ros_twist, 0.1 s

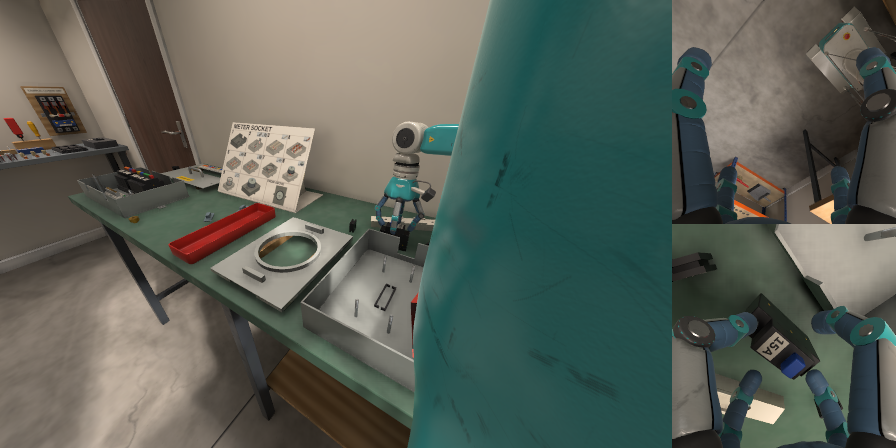R 240 -602 70, -1 12 -99, 99 12 1, 58, tips 0 -36 123, 36 0 123, 0 36 123, -36 0 123. L 493 218 447, 0 0 -100, 0 -100 0, 126, tips 0 73 123, 73 0 123, 0 -73 123, -73 0 123. Base. Head -60 30. Camera 121 -78 367, 43 -75 -50, -87 -50 0

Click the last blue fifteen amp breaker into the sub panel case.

right_twist: {linear: {x: 0.000, y: -0.001, z: -0.005}, angular: {x: 0.00, y: 0.00, z: 0.00}}
right_gripper: {position: 0.059}
right_thumb: {thumb_x: 0.000, thumb_y: 0.000, thumb_z: 0.000}
right_index: {index_x: 0.000, index_y: 0.000, index_z: 0.000}
right_middle: {middle_x: 0.000, middle_y: 0.000, middle_z: 0.000}
right_ring: {ring_x: 0.000, ring_y: 0.000, ring_z: 0.000}
left_twist: {linear: {x: 0.000, y: 0.000, z: 0.000}, angular: {x: 0.00, y: 0.00, z: 0.00}}
left_gripper: {position: 0.126}
left_thumb: {thumb_x: 0.000, thumb_y: 0.000, thumb_z: 0.000}
left_index: {index_x: 0.000, index_y: 0.000, index_z: 0.000}
left_middle: {middle_x: 0.000, middle_y: 0.000, middle_z: 0.000}
left_ring: {ring_x: 0.000, ring_y: 0.000, ring_z: 0.000}
cmd_vel: {linear: {x: 0.000, y: 0.000}, angular: {z: 0.00}}
head: {pan: 0.00, tilt: 0.00}
